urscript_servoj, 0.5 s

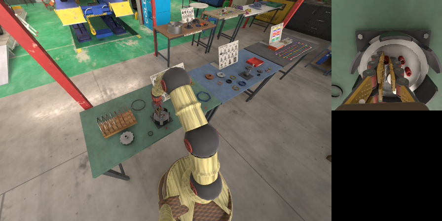R joints -7 32 26 86 0 36 -11, 636 78 63, 0 0 -100, 32 -95 0, 9. Torso joints 306. Base. Camera 49 173 928, 57 -16 -81, -27 -96 0
servoj([-0.1289, 0.5503, 0.4572, 1.4999, -0.0056, 0.6320, -0.1885])
rq_move(238)
set_torso([0.306])
set_base([0.000, 0.000, 0.0000])

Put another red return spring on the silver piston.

servoj([-0.1302, 0.5543, 0.4583, 1.4980, -0.0080, 0.6303, -0.1853])
rq_move(209)
